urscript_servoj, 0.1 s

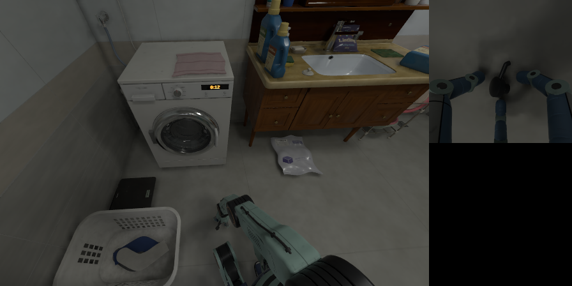R joints -1 115 35 0 16 -11, 381 6 19, -1 0 -100, 98 21 -1, 53, tips 0 -35 147, 30 18 147, -29 18 147. Torso joints 16. Base. Camera 96 182 1258, 61 -24 -76, -37 -93 0
servoj([-0.0107, 2.0064, 0.6174, -0.0001, 0.2792, -0.1984])
rq_move(159)
set_thumb([0.000, -0.035, 0.147])
set_index([0.030, 0.018, 0.147])
set_middle([-0.029, 0.018, 0.147])
set_torso([0.016])
set_base([0.000, 0.000, 0.0000])

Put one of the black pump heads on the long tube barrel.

rq_move(178)
set_thumb([0.000, -0.030, 0.147])
set_index([0.025, 0.015, 0.147])
set_middle([-0.024, 0.014, 0.147])
set_base([0.000, 0.000, 0.0001])
